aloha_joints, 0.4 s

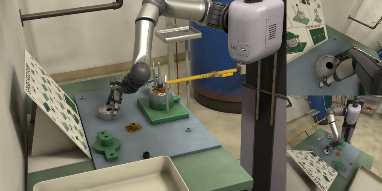R joints 112 18 35 85 84 78 -2, 577 -217 44, 44 -14 -89, -30 -95 1, 59, tips 12 -10 103, 13 85 105, 5 37 62, -8 34 55. Torso joints 779. Base. Camera 1228 890 658, -53 -74 -41, -79 61 -8
[1.963, 0.323, 0.603, 1.476, 1.474, 1.361, -0.037, 0.73, 0.012, -0.010, 0.103, 0.013, 0.085, 0.105, 0.005, 0.037, 0.062, -0.008, 0.034, 0.055, 0.779, 0.000, 0.000, 0.000]

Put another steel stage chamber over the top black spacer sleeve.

[1.942, 0.317, 0.602, 1.443, 1.468, 1.346, -0.042, 0.74, 0.012, -0.010, 0.103, 0.012, 0.089, 0.103, 0.005, 0.037, 0.062, -0.008, 0.034, 0.055, 0.779, 0.000, 0.000, 0.000]
